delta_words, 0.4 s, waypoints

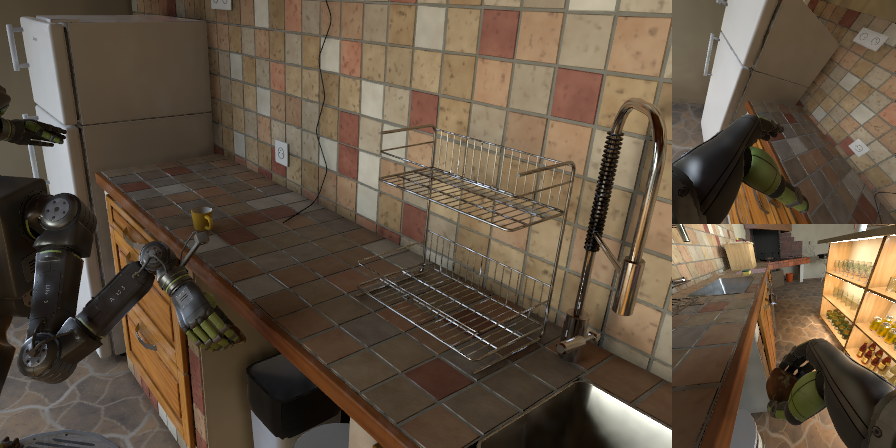R -207 673 1039, 64 76 11, 25 -6 -97, 47, tips 14 13 124, 21 75 125, 4 74 126, -12 68 122, -27 71 109. L -793 414 1646, 86 39 31, 35 -4 -94, 96, tips 15 12 123, 21 -106 124, 4 -106 125, -13 -107 122, -28 -104 102. Camera 1578, 1 38 93, 100 -2 0

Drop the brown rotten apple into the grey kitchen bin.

R left 1 down 96 close 15t501512499i500494499m500495499r500500500l500500500 L down 97 tipaway 0
